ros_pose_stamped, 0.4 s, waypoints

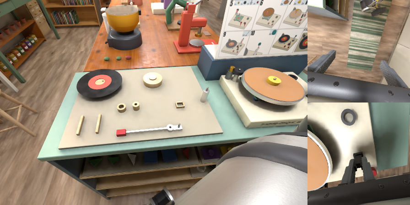R 105 -686 88, 0 0 -100, -46 -89 0, 17. L 291 349 211, 0 -1 -100, -87 50 0, 110. Base. Head -32 48. Camera 107 -42 390, 57 -35 -74, -53 -85 0
right_pose: {position: {x: 0.1046, y: -0.6864, z: 0.0884}, orientation: {x: 0.971, y: -0.238, z: 0.001, w: 0.001}}
right_gripper: {position: 0.0172}
left_pose: {position: {x: 0.2906, y: 0.3489, z: 0.2108}, orientation: {x: 0.500, y: -0.866, z: 0.003, w: 0.001}}
left_gripper: {position: 0.1098}
base: {forward: 0.0000, left: 0.0000, turn_left: 0.000}
head: {pan: -0.558, tilt: 0.836}

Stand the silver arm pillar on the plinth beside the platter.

right_pose: {position: {x: 0.1049, y: -0.6864, z: 0.0913}, orientation: {x: 0.971, y: -0.238, z: 0.001, w: 0.001}}
right_gripper: {position: 0.0322}
head: {pan: -0.555, tilt: 0.836}
